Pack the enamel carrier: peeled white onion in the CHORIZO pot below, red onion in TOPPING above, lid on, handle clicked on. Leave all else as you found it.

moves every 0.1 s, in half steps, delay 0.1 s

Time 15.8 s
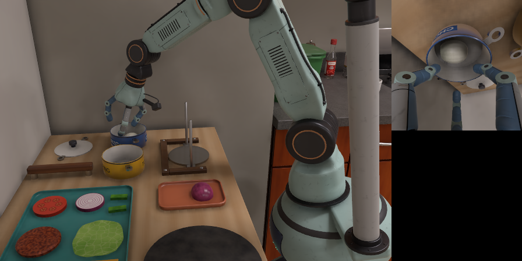C524 R442612517465593514425481437070t500456646i538522647m463521646e533514474

R507472496487514481500t500482500i515509500m484510500
R510480492485518473500t500476500i521512500m479512500
R512490492485516473500
R511498494488516475500
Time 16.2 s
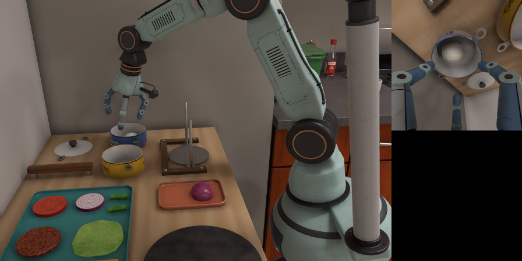C524 R444606516480598508417487446101t500440647i550529647m450529647e531515475

R509506495489514478500
R507512496493510483500
R504516499494506489500m499501500
R502514499498504492500
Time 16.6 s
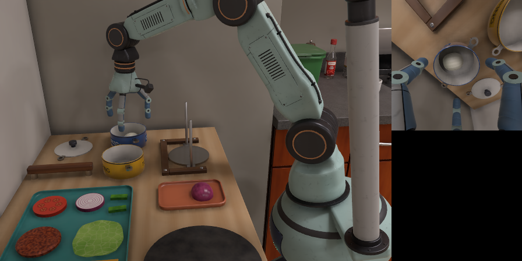C524 R447607514496600502410497456120t500432647i559534647m441534646e525519478

R500512500499502496500
R499508498
R502504499499500498500
hold
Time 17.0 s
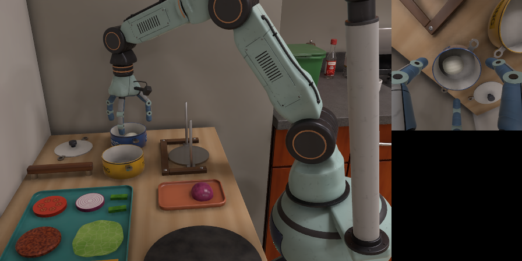C524 R447609514499600500410500457121t500431646i559534647m441534647e523521479

hold
hold
R500514500
R500526500
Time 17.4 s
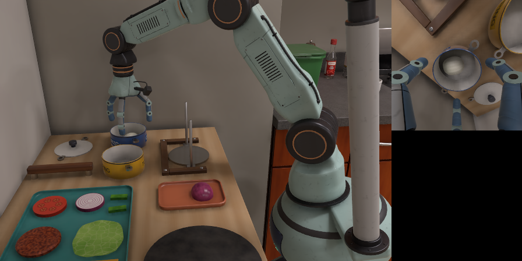C524 R447610514500600500410500457121t500431646i559534647m441534647e522521479

R499530498
R499528498
R500522500
R501516502
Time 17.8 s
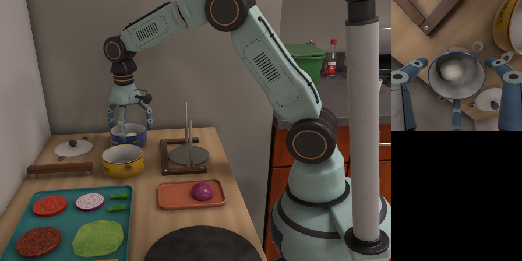C524 R447616514500600500410500457121t500431646i559534647m441534647e521522479

hold
R500502500
Rt500507500i495497500m505497500
Rt500513500i490494500m511494500
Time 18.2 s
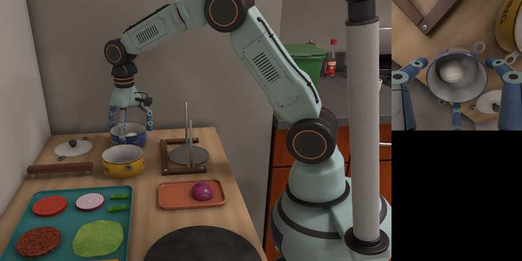C524 R447618514500600500410500457120t500432646i559534647m441534647e520522480

Ri490494500m510494500
Rt500502501i495497501m506497501
Rt500509501i484491501m516490501
Rt500520499i473484498m528483498
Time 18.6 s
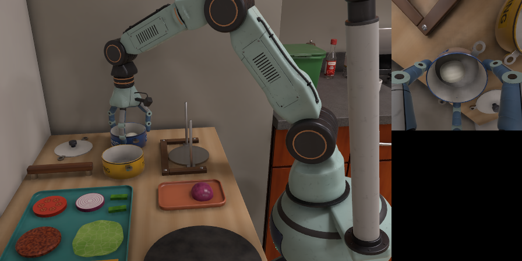C524 R447618514500600500410500457107t500439647i553531647m447531647e520522480

Rt500522499i471483497m530483497
hold
hold
R502478499
R506452498m528483497
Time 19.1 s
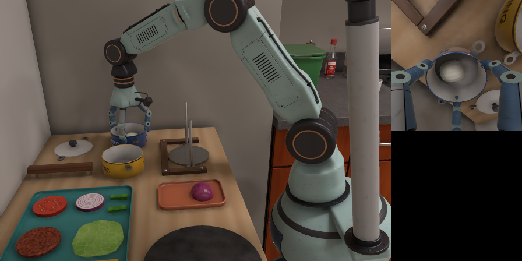C524 R447617514501600500410501457104t500440647i552530647m448530647e520522480

R517422493500504500500
R529400484500508500500
R546394474500510500500
R563400467500512500500t500523499i475482497m525481497
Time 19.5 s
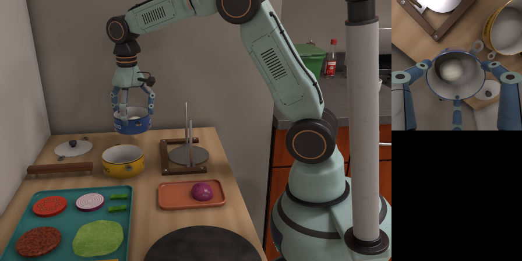C524 R452599512500600500408500461103t500439647i550531647m450531647e527517476

R577410460500516500500
R588422455499518498500i476481497m524481497
R597440450499518498500
R604458445499520498500
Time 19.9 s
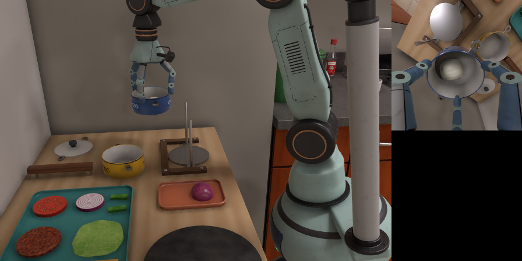C524 R469581503500600501404500473103t500439647i550531647m450531647e546508468

R606486445497522499500i477480497m524480497
R599514449497520499500
R570536464499514498500
R540548481499510496500
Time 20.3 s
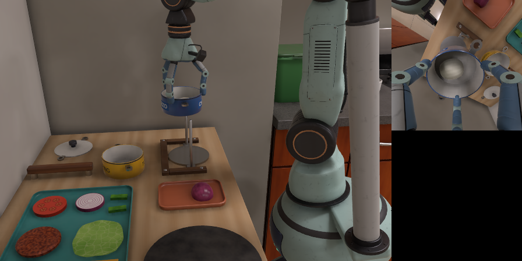C524 R491580491499600500401499487103t500438647i550530647m450530647e569504457

R516542491t500523499i477480497m522480497
R505526496499502498500
R502512499
hold
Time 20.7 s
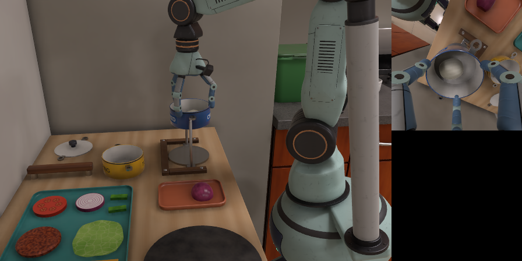C524 R495588490501600500400501491103t500437647i550529647m450529647e572504456

Ri478480497m522480497
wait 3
Ri479480497m521481497
hold
hold
R497500503501500502500i480480497m520480497
R492500509
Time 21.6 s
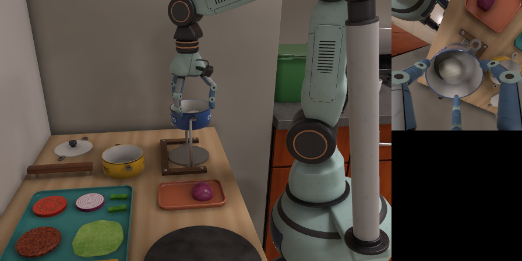C524 R494588490501600500400501491103t500436647i550528647m450528648e572504456

R492500509
R496500506498500501500
R499500503m519481497
hold
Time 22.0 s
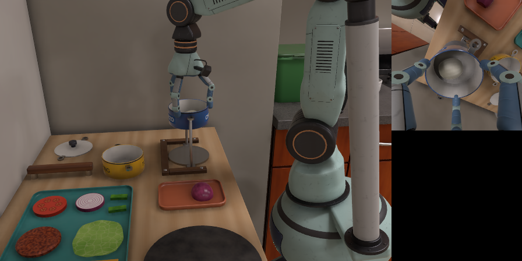C524 R493588491500600499400499491103t500436647i550528647m450528648e570504456

hold
hold
Ri481480497m518480497
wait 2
R500504500
R500508500t500526499i482480497m517481497
R500510500
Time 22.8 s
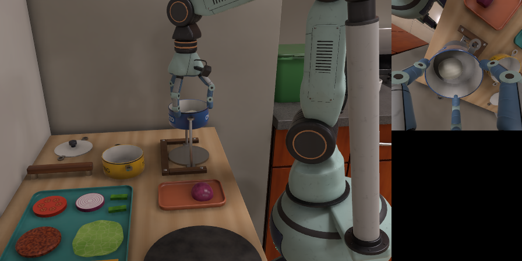C524 R493589491499600499400499491103t500435647i550527647m450527647e570504456

R500508500
R500504500
Ri483480498m516481498
hold
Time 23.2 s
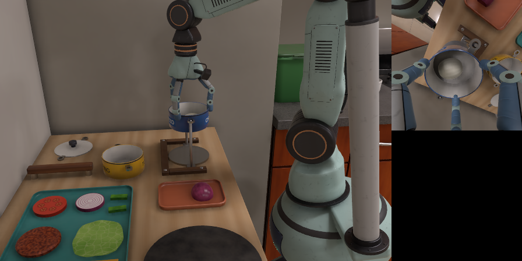C524 R493590491499600499400499491103t500435646i550527647m449526647e570504457

hold
R500516500
R500534500i484480498m515481498
R500548500
R500556500
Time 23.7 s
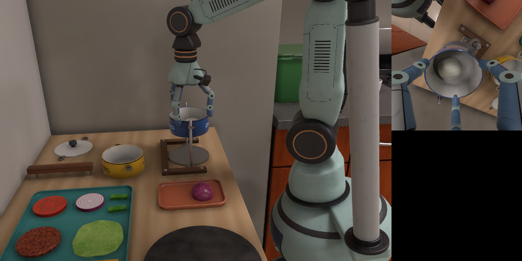C524 R493596491500600499400499491103t500434646i550526648m449526647e569504457

R500558500
R500558500
R500552500i485480498
R500542500
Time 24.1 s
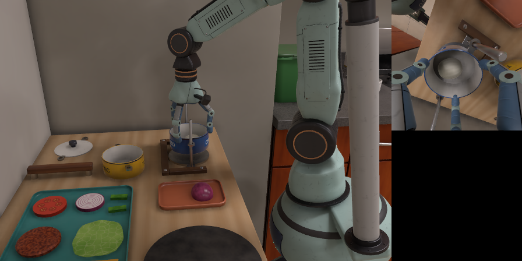C524 R493609491500600499400500491103t500434646i550526648m449526647e564504459

R500528500
R500518500t500521501i487488499m511486499
Rt500507501i496495500m504495500
Rt500499500i501501500m499501500
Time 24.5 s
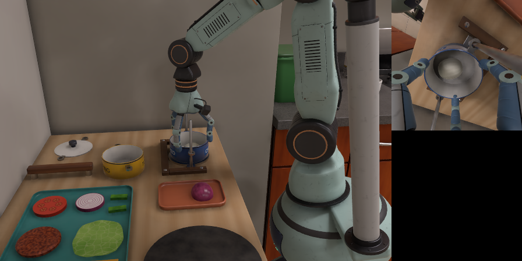C524 R493614491499600499400499491104t500434646i551526648m449525647e560505461

Rt500497499i503502500m498502500
Rt500496499i504502500m496503500
Rt500498500i506505500m494505500
Rt500501501i504505500m496505500
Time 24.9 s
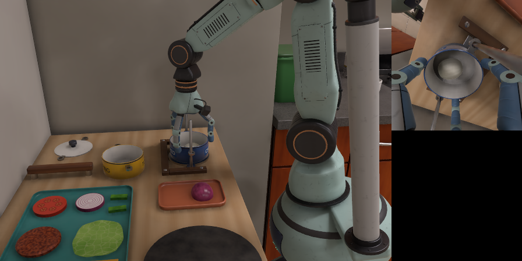C524 R493614491499600499400499491112t500430646i554528648m446528647e560505461

Rt500503501i502504499m498504499
Ri501502499
Rt500502500
Rt500502500
Rt500502500
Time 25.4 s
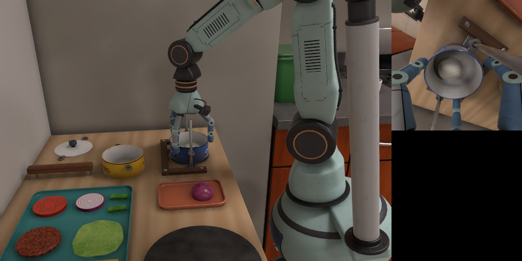C524 R493614491499600499400499491117t500432646i558533647m443533647e560505461

hold
Rt500502500
R499492498
R500474500t500502501
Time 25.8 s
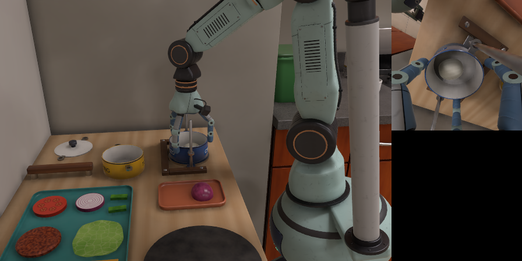C524 R493614491499600499400499491117t500434646i558533647m443533646e560505461

R503456495501496508500t500501501
R505446482503486522500
R509450461505474536500t500510500i491495500m510495500
R511464437509460546500t500511499i490494500m511494500
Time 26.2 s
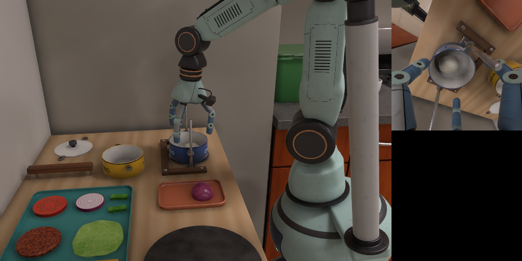C524 R493604488488599501402488483115t500435647i558533647m443533646e569504457

R513482416514450544500i490494500m511494500
R512496400521444531500t500505500i490494500m511494500
R509506392523442518500t500503500i490495500m505497500
R507512391521442501500t500504500i496498500m504497500
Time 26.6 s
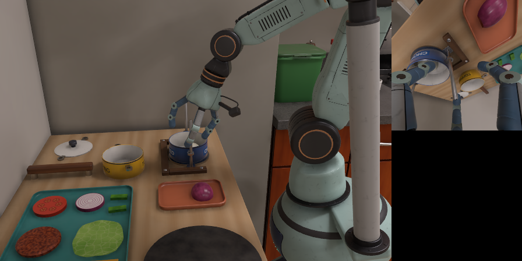C524 R495601469461592502422468445087t500446647i545525647m457525646e596507456

R506518395520442489500t500507500i496498500m503498500
R503524400516444484500t500499500i496498500m504498500
R504526415509452482500t500506500i487492498m513492498
R503526438505462484500t500503500i497498500m503498500
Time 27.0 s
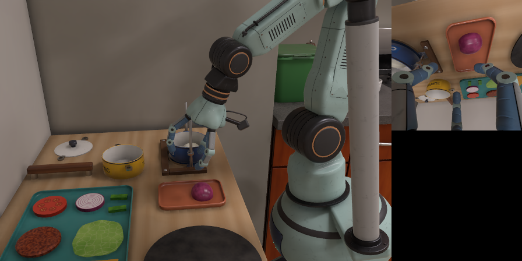C524 R496605447466594500451482415077t500450647i539522647m461523646e592507474

R502524461503474489500t500514498i488493497m512493497
R502520480499484492500t500502500i506503501m494504501
R502512493499492496500i506504501m494504501
R499506498t500495501
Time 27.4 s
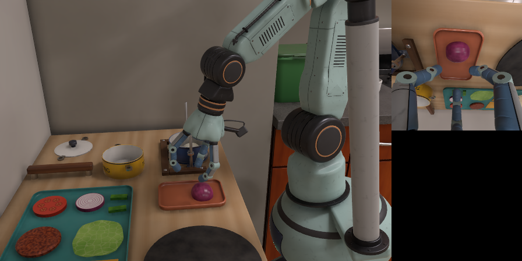C524 R497610440474597496465487407062t500459646i533519646m467519646e582505474

hold
hold
hold
hold
R501516497
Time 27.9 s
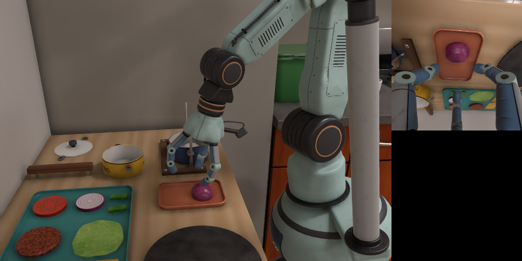C524 R497610439474597496466487407073t500455647i538522647m461522647e581505473

R503532495
R501536496
R499534498
R500530500
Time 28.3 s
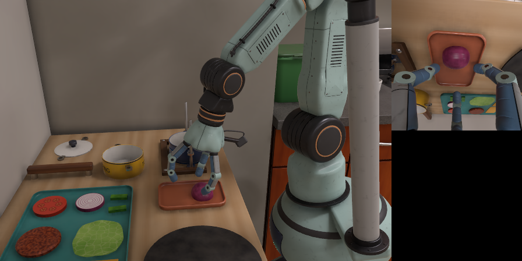C524 R497617439474597496466487407073t500455647i538523647m461523647e577505472

R501526502
R501522502
R499516503
R499508503
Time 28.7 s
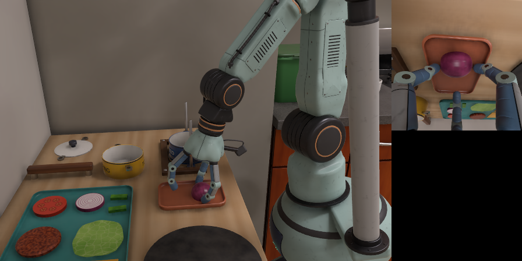C524 R497622439474597496466487407073t500455647i538523647m461523647e573504470

hold
hold
Rt500512500i490493500m510494500
hold
Rt500504500i497497500m503498500
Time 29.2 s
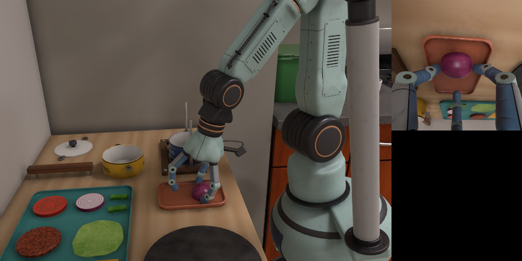C524 R497622439474597496466487407064t500461647i535521647m465520647e572504470

Rt500503498i495495498m504498498
Rt500508497i488491496m509495496
Rt500512497i484489495m514492495
Rt500512497
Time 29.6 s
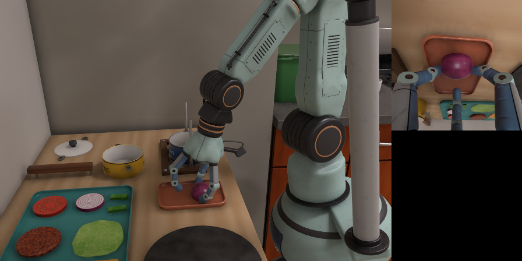C524 R497623439474597496466487407055t500462646i532521646m474515644e572504470

Rt500515497i485486495m509495498
Rt500515496i487484495m505497499
Ri488483495
Ri488482495
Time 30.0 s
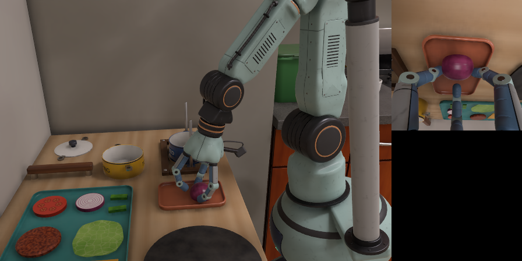C524 R497623439474597496466487407045t500464646i529523646m484509641e572504470

R500490500
R499472503499502503500
R483456514499508511500i488481494
R459448530499516521500
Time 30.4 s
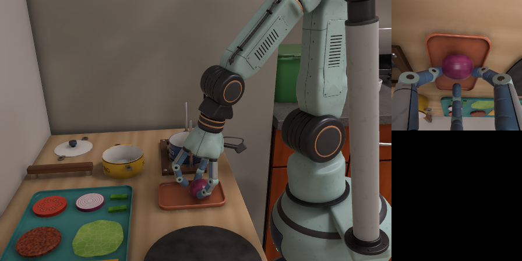C524 R496619440472596496465486407044t500464646i529522646m485509641e575504471

R439450545495522525500
R424456556491526524500
R415462561489526518500i489480494
R412470564489526510500
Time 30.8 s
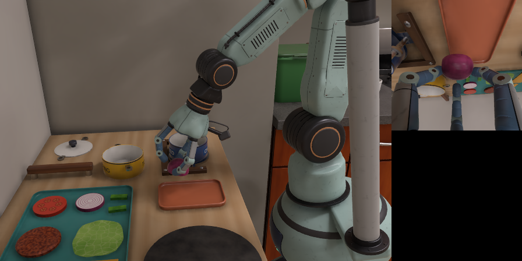C524 R482608450456590497453474415045t500463646i530522646m485509641e581504469

R408474568488526502500
R406478566492526494500
R409486563496528487500
R412492560501528479500
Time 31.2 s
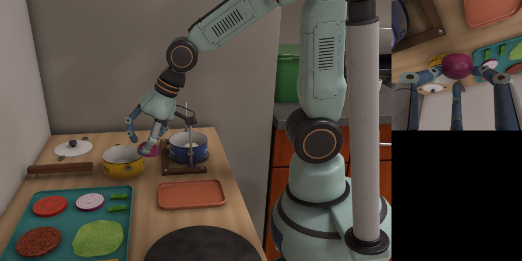C524 R462603464457590499437469429045t500463646i531521646m485509641e568504463

R426498551505526477500
R448506536508520480500
R471510520508514485500
R485510507506508492500
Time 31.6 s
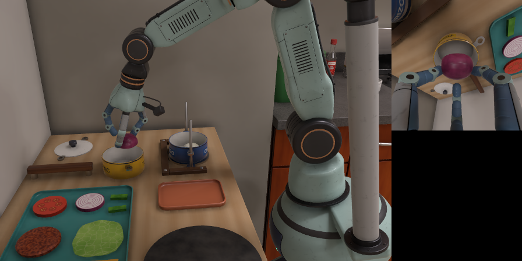C524 R448603474473596508422483440045t500463646i531521646m485509641e546508464

R494508502503504497500
hold
R500500500
hold
hold
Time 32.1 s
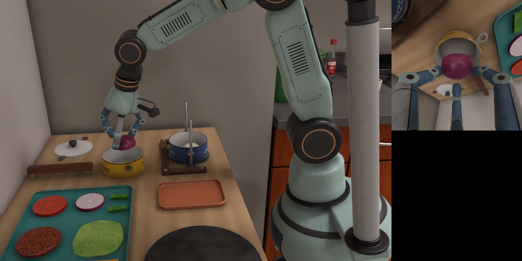C524 R447605475476597511420487442045t500463646i531521646m485509641e542509464

hold
R496516501
R495532504t500514497i488480494
R495536504
R498532501
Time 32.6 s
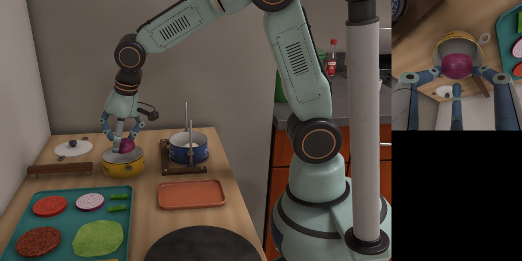C524 R446608475476597511420487442045t500463646i532521646m485509641e540510464

R500526500
R500518500
R500510500
hold
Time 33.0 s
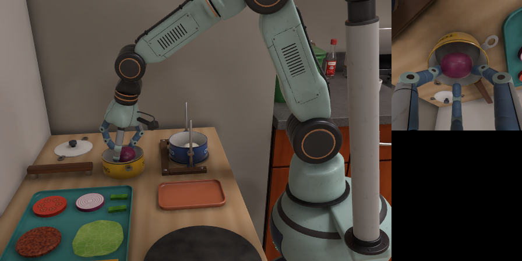C524 R446614475476597511420487442046t500462647i533519647m485509641e537511464

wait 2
Rt500508498i493492497
Rt500500501i499500500
Rt500498500i502501500m498501500
Rt500496500i503501500m496502501
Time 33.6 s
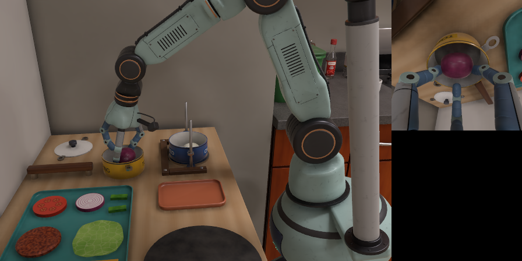C524 R446614475476597511420487442047t500462647i533520647m485509641e537511464

Rt500493500i506503500m486508503
Rt500496500i504502500m483510504
Rm484509504
Rm490506502
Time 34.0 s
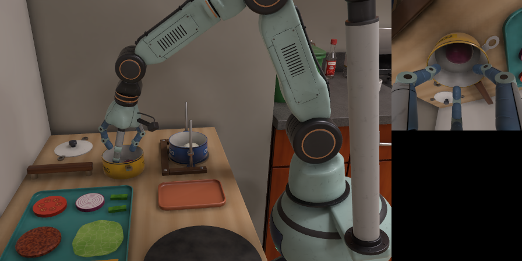C524 R446614475476597511420487442062t500456647i537522647m474515644e537511464

Ri500499500m494503501
Rm497502501
R500496500
R500488500m499501500
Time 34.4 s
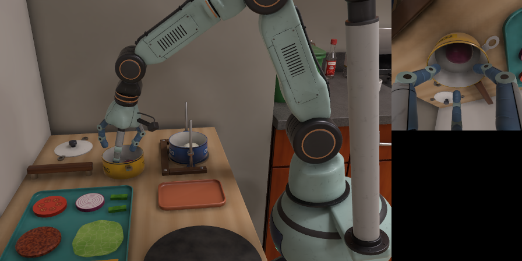C524 R446614475476597511420487442070t500456647i538522647m464521646e537511464

R502478499499502498500
R502470499496506495500
R503468497492512490500t500489500i510506500m490506500
R506472494489518485500t500477500i520512500m479512500
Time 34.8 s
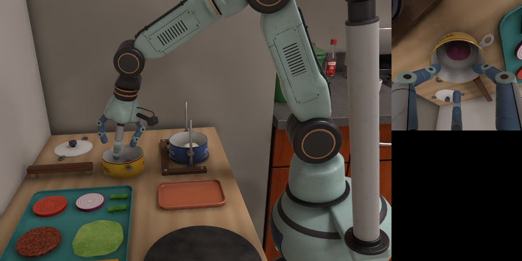C524 R446610475478597510418487444071t500456647i538522647m463522646e538511464

R506482494487520481500t500477500i520512500m480512500
R507492496489518480500t500486499
R505502496491516484500
R503510495494514487500m498501500
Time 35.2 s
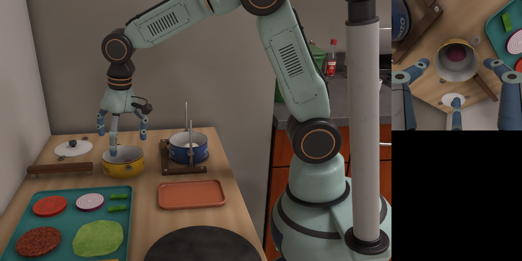C524 R448606474492600504410494456117t500433647i558533647m443534647e535512465

R503514497495510491500
R502514499496506495500
R502512499
R500510500499500498500
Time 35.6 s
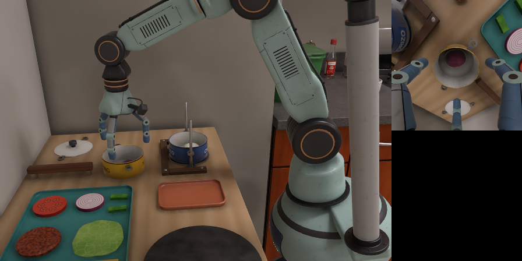C524 R449608473499600500407499464121t500432646i559534647m441535647e531514465

R500506500
hold
hold
hold
R501514502
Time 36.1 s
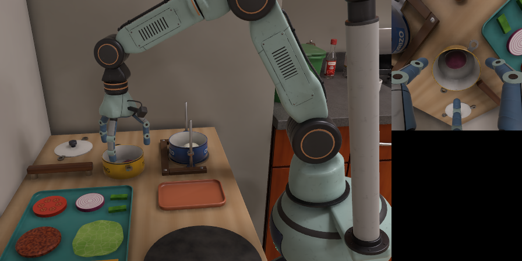C524 R449610473500600500407500464121t500432646i559534647m441535647e530514465

R499526503
R498530501
R500530500
R500526500
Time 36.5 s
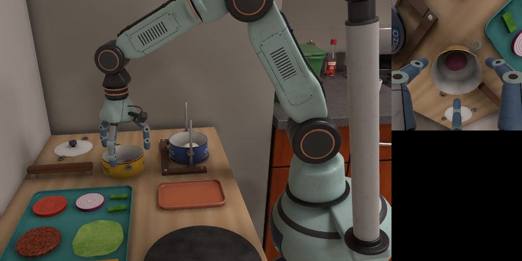C524 R449614473500600500407500464121t500432646i559534647m441535647e528515466

R500518500
R500508500
hold
hold
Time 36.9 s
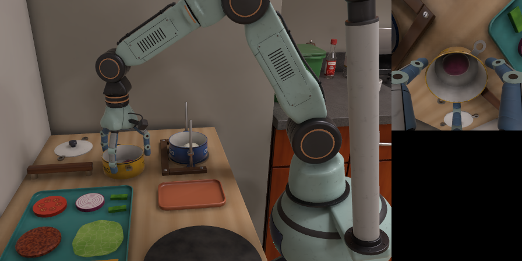C524 R449618473500600500407500464121t500432646i559534647m441535647e527516466

Rt500513500i490494500m510494500
hold
Rt500510500i491495500m509494500
Rt500501501i495496501m504497501
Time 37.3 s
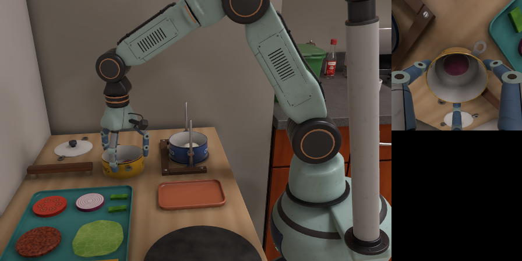C524 R449618473500600500407500464106t500440646i554531647m447531647e527516466

R500500500t500511501i483489501m516490501
Rt500521499i471483498m528484498
Rt500522499
Ri472483497
Rm527485497
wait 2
R503482501500502500500
